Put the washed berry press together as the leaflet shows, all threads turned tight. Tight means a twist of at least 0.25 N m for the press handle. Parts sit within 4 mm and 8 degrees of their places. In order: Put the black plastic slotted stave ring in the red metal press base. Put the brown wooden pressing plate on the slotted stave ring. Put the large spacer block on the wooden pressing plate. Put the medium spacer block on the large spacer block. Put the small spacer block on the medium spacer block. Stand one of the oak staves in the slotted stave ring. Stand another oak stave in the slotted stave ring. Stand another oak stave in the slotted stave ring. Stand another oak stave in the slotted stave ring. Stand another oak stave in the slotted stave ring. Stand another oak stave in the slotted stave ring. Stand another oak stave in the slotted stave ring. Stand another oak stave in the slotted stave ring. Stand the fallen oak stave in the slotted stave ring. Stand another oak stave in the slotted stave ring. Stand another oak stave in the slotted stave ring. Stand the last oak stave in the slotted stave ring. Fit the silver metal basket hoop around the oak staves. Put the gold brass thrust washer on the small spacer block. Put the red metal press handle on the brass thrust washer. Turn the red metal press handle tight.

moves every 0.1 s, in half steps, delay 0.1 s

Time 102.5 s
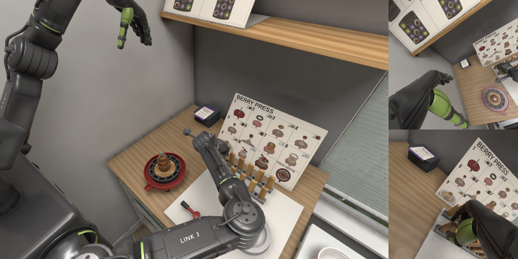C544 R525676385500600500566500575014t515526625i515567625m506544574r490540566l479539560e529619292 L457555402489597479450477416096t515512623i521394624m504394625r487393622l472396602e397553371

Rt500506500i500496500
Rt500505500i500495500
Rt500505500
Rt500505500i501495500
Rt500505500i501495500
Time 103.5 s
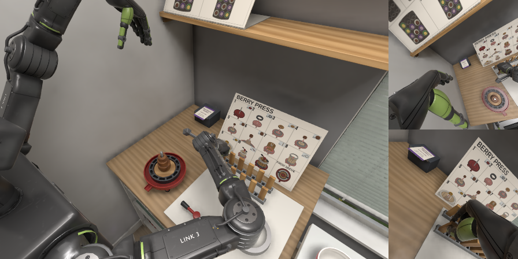C544 R525676385500600500567500575000t515537624i516558625m506544573r490540565l479539559e529619292 L457555402490597479450477416096t515512623i521394624m504394625r487393622l472396602e397553371

Rm500500497r500500497l501500497
Rm500500497r500500497l500500498
Rm500500497r500500497l500500498
R498492500
R496464499500502500500m500500497r500501497l500501498
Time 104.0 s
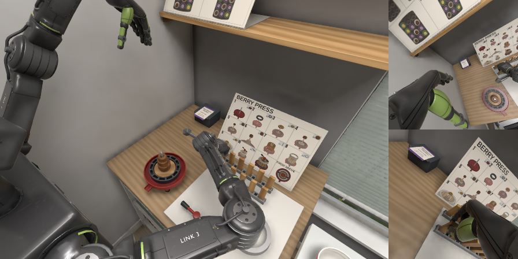C544 R525676385500600500567500575000t515538624i516558625m506544568r490540560l479539554e529619292 L457555402489597479450477416096t515512623i521394624m504394625r487393622l472396602e397553371

R492432497500506500500e501462504
R469416491498518500500e495456517
R444418483496530501500m500500497r500501499l500501499e487460530
R424428480493534503500e481466543
R416440478496536501500e476470549
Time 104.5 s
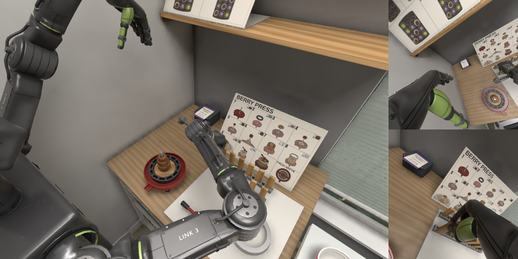C544 R519660383499600499576501566000t515538624i516558625m507544565r490541557l478541552e528611295 L457555402489597479450477416096t515512623i521394624m504394625r487393622l472396602e397553371

R416452480496538501500m500501499r499501499l500501499e471470552
R418462481498538502500e467474555
R420470483498536502500e463464553
R425478486500536500500e457452552
R433486487500538498500e453456551
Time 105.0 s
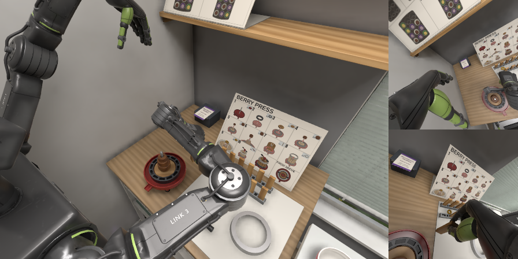C544 R500649378497600498592504540000t515538624i516558625m507545563r490542556l478542551e521602307 L457555403489597479450477416096t515512623i521394624m504394625r487393622l472396602e397553371

R439494490500538498500e454466547
R448504494500536498500e452476547
R458510497503534496500e453476541
R472522499503530496500e460486534
R484532499503524496500e470488523
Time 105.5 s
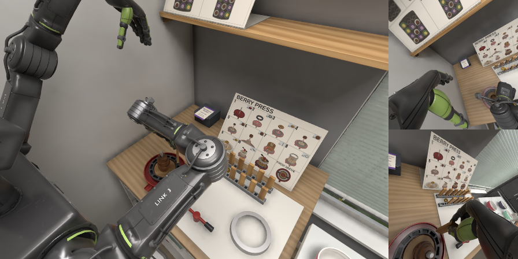C544 R483648376499600500600501503000t515538624i516558625m507545563r490543556l478542551e509592319 L457555403490597479450477416096t515512623i521394624m504394625r487393622l472396602e397553371

R492538499500514498500e481496515
R498536498e489496508
R501524496e493498505
Re500500500
R498498498
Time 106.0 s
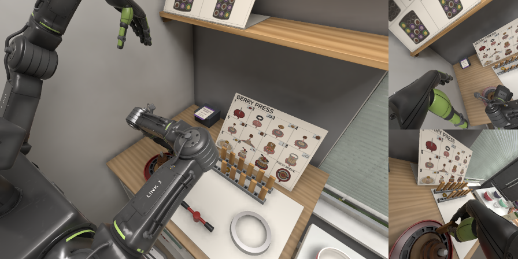C544 R481657377501600501600499492000t515538624i516558625m507545563r490543556l478542551e504591323 L457555403490597479450477416096t515512623i521394624m504394625r487393622l472396602e397553371

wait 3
R500498498
hold
R501498496
hold
hold
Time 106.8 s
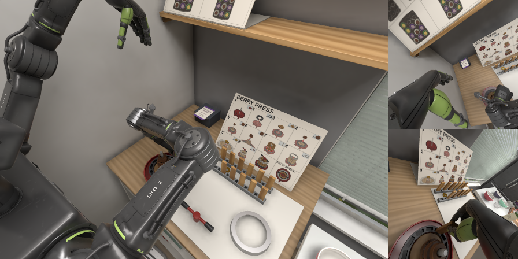C544 R482657377501600501600499492000t515538624i516558625m507545563r490543556l478542551e504591323 L457555403490597479450477416096t515512623i521394624m504394625r487393622l472396602e397553371

Rt502510497
hold
hold
hold
hold
R502506500499504496500
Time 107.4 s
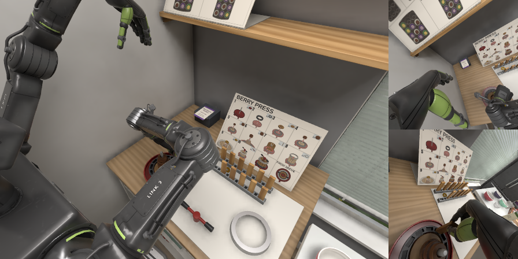C544 R482657377501600501600499492000t516538624i516558625m507545563r490543556l478542551e504591323 L457555403490597479450477416096t515512623i521394624m504394625r487393622l472396602e397553371

R502512502497508493500
R500512502
R500508500
R500506498
R500504498
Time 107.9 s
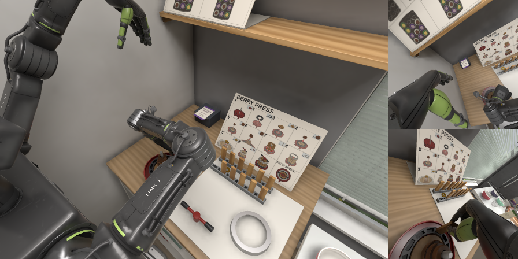C544 R482660377504600499599496488000t516538624i516558625m507545563r490543556l478542551e502593325 L457555403490597479450477416096t515512623i521394624m504394625r487393622l472396602e397553371

R498506498
R498508498
R498510498
R498512498
R498514498
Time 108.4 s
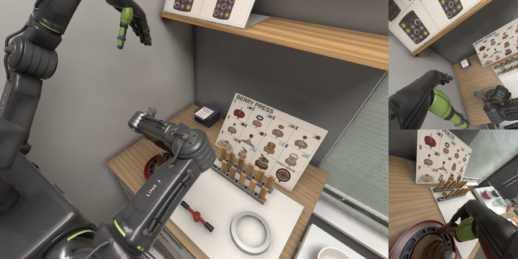C544 R482663377504600499599496488000t516538624i516558625m507545563r490543556l478542551e502594325 L457555403490597479450477416096t515512623i521394624m504394625r487393622l472396602e397553371

R500514498
R500510498
R498506498
R498502498
hold
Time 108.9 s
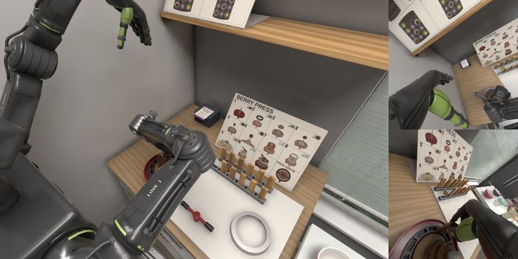C544 R482666377504600499599496488000t516538624i516558625m507545563r490543556l478542551e502596326 L457555403490597479450477416096t515512623i521394624m504394625r487393622l472396602e397553371

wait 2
R500498498
Rt501508498i501492498
R498496498t500503499i500497499
Rt500499500i500501500
Rt500497500i500503500
Rt500495500i500505500
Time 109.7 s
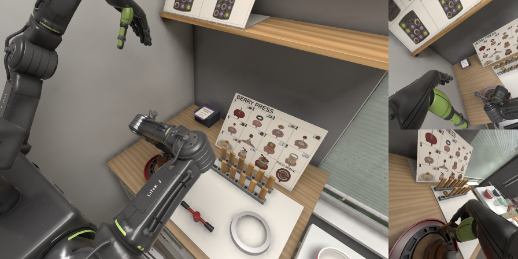C544 R482665377504600499599496488001t516536624i516559625m507545563r490543556l478542551e502596326 L457555403490597479450477416096t515512623i521394624m504394625r487393622l472396602e397553371

Rt500492500i499506500m500498503r500500503l501498503
Rt500494500i499503500m500499503r500499504l501497504
R500498498m500499507r500498507l500499503
R500494498t500497500i500502500m500500504l500500502
R500466498r500501503l500500502e497474495
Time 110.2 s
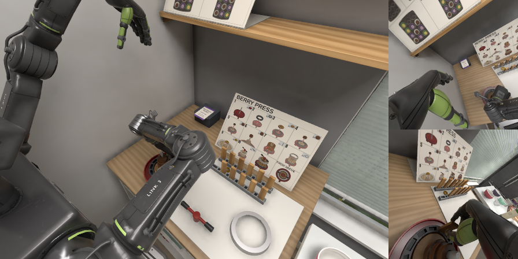C544 R482665377504600499599496488011t515529624i515565625m507544567r490541561l478540555e502596326 L457555403490597479450477416096t515512623i521394624m504394625r487393622l472396602e397553371

R503438496500496500500i500502500m500500502r500500502e500458488
R521436495500484500500r500500502l500500502
R542452493500470500500m500500502
R560472492500466502500m500500502l501500502
R568490491500466502500m499500502
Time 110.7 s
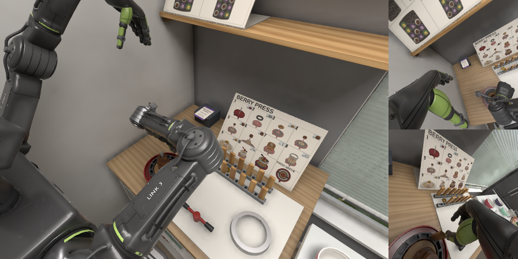C544 R487654377504600500600496500014t515527624i515567625m507543571r490541565l478540557e506588320 L456555403490597479450477416096t515512623i521394624m504394625r487393622l472396602e397553371

R574502492500464502500m499500502r500499501
R576508494500464500500m500500502l500499501
R578512494500466500500
R576512496502466502500e541512438
R575512498502464502500
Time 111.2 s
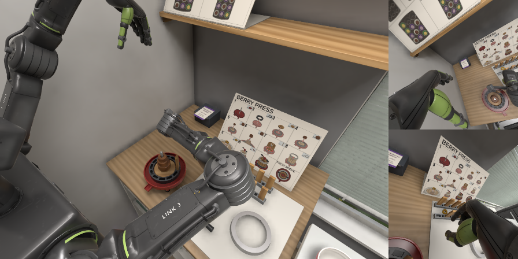C544 R507654375502600500595498532014t515527624i515568626m506543574r490540566l478539559e520589303 L457555402490597479450477416096t515512623i521394624m504394625r487393622l472396602e397553371

R575512500500464500500l501500500
R573516502500466500500
R568516505500466502500
R558516505500464502500
R546518505500466500500
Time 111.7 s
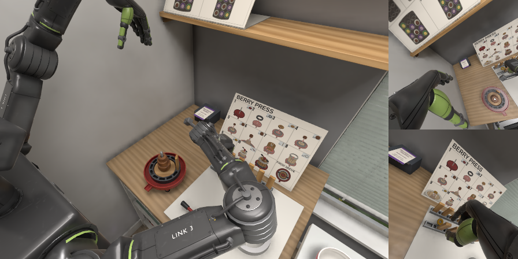C544 R529659376500600500577500564014t515527624i515568626m507543574r490540566l479539559e529594288 L457555402490597479450477416096t515512623i521394624m504394625r487393622l472396602e397553371

R526526502502478500500e506514487
R508530499502490500500e502510500
R498518500e502510502
hold
hold
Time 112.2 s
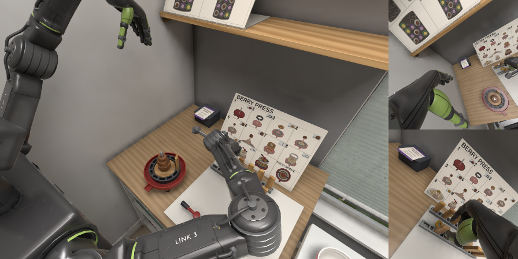C544 R534666377499600500567500574014t515527624i515568626m507543574r490540566l479539559e531598284 L457555402489597479450477416096t515512623i521394624m504394625r487393622l472396602e397553371

hold
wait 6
R496498501
hold
hold
R496496499
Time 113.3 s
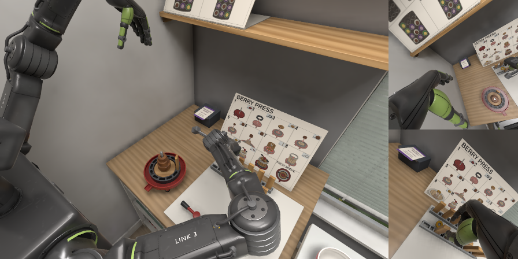C544 R534666377499600500567500574014t515527624i515568626m507543574r490540566l479539559e531598285 L457555402489597479450477416096t515512623i521394624m504394625r487393622l472396602e397553371

hold
R496504499500498498500
R496520499
R498532500498498500500
R498532500
R496528499
R496524499
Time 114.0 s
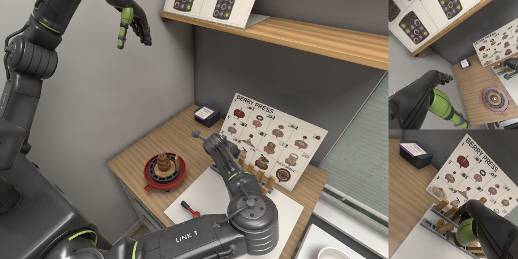C544 R534672377500600499566501575014t515527624i515568626m507543574r490540566l479539559e531601286 L457555402490597479450477416096t515512623i521394624m504394625r487393622l472396602e397553371

R496516499
hold
hold
Rt500505500i500495500
R498498500
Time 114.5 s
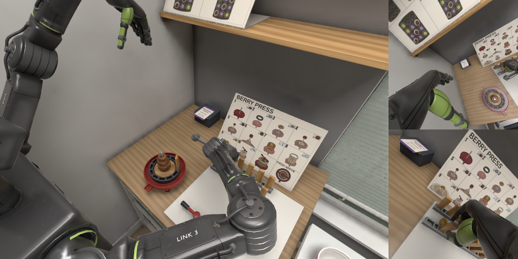C544 R534675377500600500566500575014t515527624i515568626m507543574r490540566l479539559e531603286 L457555402489597479450477416096t515512623i521394624m504394625r487393622l472396602e397553371

Rt499505500i500494500
Rt500504500i501494500
Rt500504500i501494500
Rt500504500i501494500
Rt500504500i500494500
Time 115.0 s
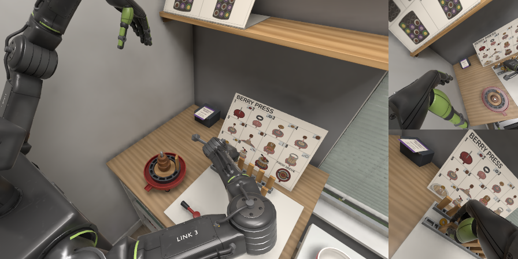C544 R534676377500600500566500575002t515534624i516559626m507543574r490540566l479539559e531603286 L457555402490597479450477416096t515512623i521394624m504394625r487393622l472396602e397553371

Rt500502499i500497499
Rt501506498i501494497m500500499r500501498l500500499
Rt501511496i502490495m500500497r500500497l500500497
Rt501512496i502489496r500500497l501500497
Rm500500497r500500497
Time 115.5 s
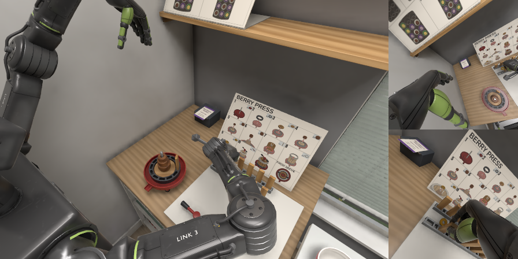C544 R534676377500600500566500575000t515536624i516556625m507543572r490540564l479539557e531603286 L457555402489597479450477416096t515512623i521394624m504394625r487393622l472396602e397553371

Rm500500497r500500497l501501498
Rm500500497r500500497l501501498
Rm500500497r500500497l500500498
R496492499m500500497r500500497l500500498
R496462499
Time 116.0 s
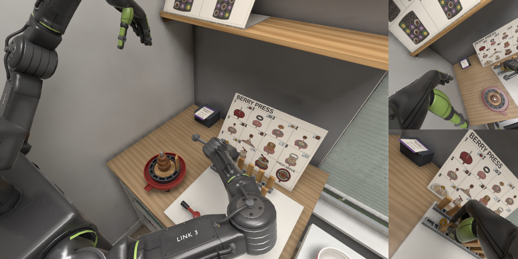C544 R534676377500600500566500575000t515536624i516556625m507544567r490540560l479540554e531603286 L457555402489597479450477416096t515512623i521394624m504394625r487393622l472396602e397553371

R490430500500504498500m500500497r500501498l500501498e494462499
R461420504497512493500
R430424509493518491500
R413428514493518491500m500501498r500501499l500501499
R408432516495518493500
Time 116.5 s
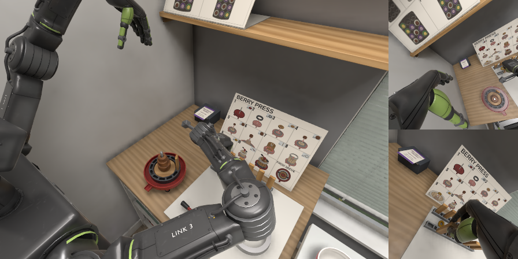C544 R527660378504600498572499570000t515536624i516556625m507544564r490541558l478541552e528594290 L457555402489597479450477416096t515512623i521394624m504394625r487393622l472396602e398553371

R411432514497516495500e458454558
R413430512496516497500r499501499e455452555
R415426513498516500500e451454551
R417428513500516500500e448458548
R415428513500516502500
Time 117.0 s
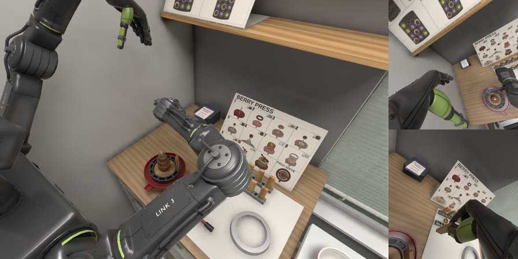C544 R503642382507600494582498558000t515536624i516556625m507545563r490542556l478541551e517581304 L457555403490597479450477416096t515512623i521394624m504394625r487393622l472396602e397553371

R415438514502516502500
R425480512505516505500
R438528510507514507500
R465564506505510505500
R488580500504506503500e498534522
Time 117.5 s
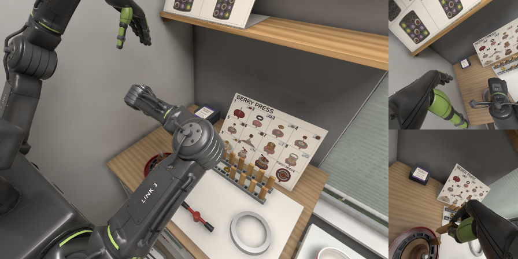C544 R481635386502600497590499544000t515536624i516556625m507545563r490542556l478541551e505577315 L456555403490597479450477416096t515512623i521394624m504394625r487393622l472396602e397553371

R498578498e504532515
R499568496
R499558496
R498546498
R498524498
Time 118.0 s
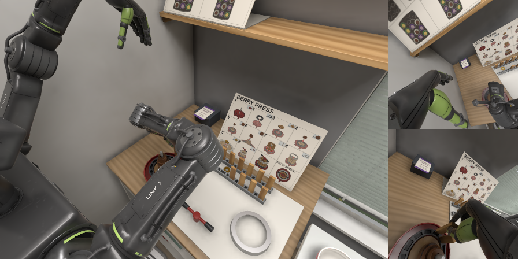C544 R481653386501600498590499543000t515536624i516556625m507545563r490542556l478541551e505585320 L457555403490597479450477416096t515512623i521394624m504394625r487393622l472396602e397553371

R498506498
hold
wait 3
R503498496t503510497r500501499
hold
hold
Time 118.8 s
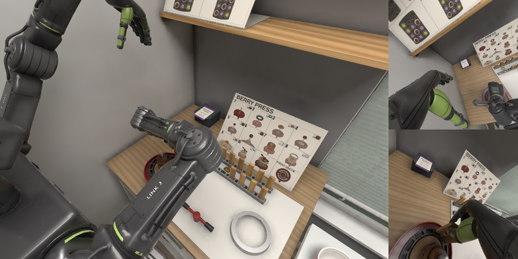C544 R481657386502600498590499543000t515536624i516556625m507545563r490542556l478542551e506587320 L457555403490597479450477416096t515512623i521394624m504394625r487393622l472396602e397553371

hold
hold
hold
hold
R495504493
R494508489502500498500
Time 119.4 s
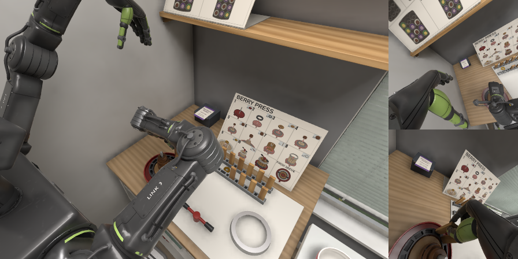C544 R481657386502600498590499543000t516536624i516556625m507545563r490543556l478542551e506587320 L457555403490597479450477416096t515512623i521394624m504394625r487393622l472396602e397553371

R495510491
R497508495
R498506498t501510497
R498504498
R498506498
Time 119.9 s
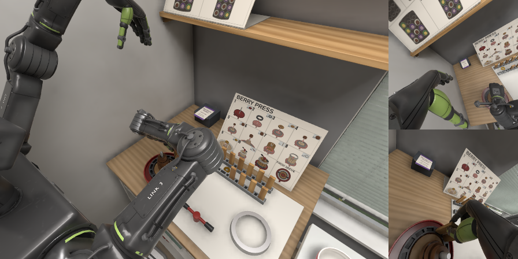C544 R480660385502600499590498543000t516536624i516556625m507545563r490543556l478542551e506589320 L457555403490597479450477416096t515512623i521394624m504394625r487393622l472396602e397553371

R498508498
R500510498
R500512498
R498514500
R498512500
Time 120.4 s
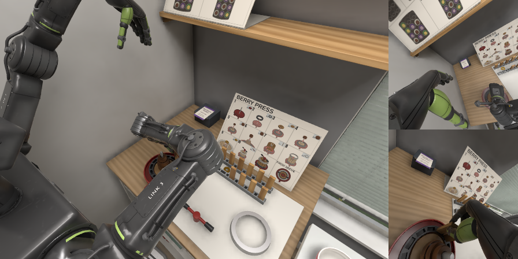C544 R481663385502600499590498543000t516536624i516556625m507545563r490543556l478542551e506590321 L457555403490597479450477416096t515512623i521394624m504394625r487393622l472396602e397553371

R498510498e495502505
R498506498
R498502498
hold
hold
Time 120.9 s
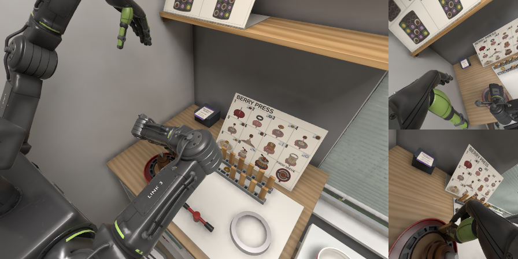C544 R480665385502600499590498543000t516536624i516556625m507545563r490543556l478542551e506591322 L457555403490597479450477416096t515512623i521394624m504394625r487393622l472396602e397553371

hold
R498496498
R498494498t500508498i501492497
Rt500503499i500497499
Rt500499500i500501500
Rt501497500i500503500
Rt501495500i500505500
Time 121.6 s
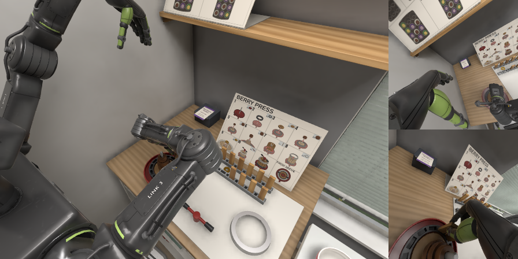C544 R480665385502600499590498543001t515535624i516557626m507545563r490543556l478542551e506591322 L457555403490597479450477416096t515512623i521394624m504394625r487393622l472396602e397553371

Rt500493500i499508500m500499505r500498504l500499504
Rt499496500i499506500m500499504r500499504l500499503
Rt499499500m500499508r500498507l501498506
R500492498t500498500i500503500l500500503
R504462499500498500500t500498500m499501504r500500503l500500503
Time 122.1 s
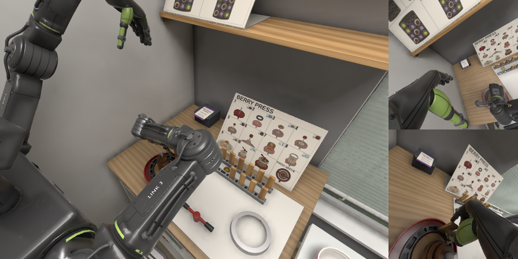C544 R480665385502600499590498543011t515528624i515565625m507543568r490541561l478540555e506591322 L457555403490597479450477416096t515512623i521394624m504394625r487393622l472396602e397553371

R514436500498494500500m499500502r500500502
R549450510498486500500m500500502r500500502l501500502
R586480518498478502500m500500502
R608502522498476502500r500500501e548512451
R612512522500478502500l500499501e541518458
